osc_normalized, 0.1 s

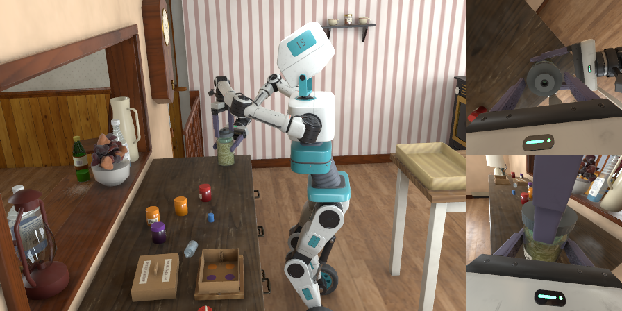R 487 -27 94, 31 88 -37, 94 -34 0, 92. L 483 -45 173, 0 0 -100, -46 -89 0, 104. Base. Camera 8 2053 837, 19 -92 -35, -98 -18 -5

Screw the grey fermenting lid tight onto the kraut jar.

[0.000, 0.000, 0.000, 0.000, 0.000, 0.000, -0.24, 0.000, 0.000, 0.005, 0.001, 0.000, 0.285, -0.63, 0.000, 0.000, 0.000]
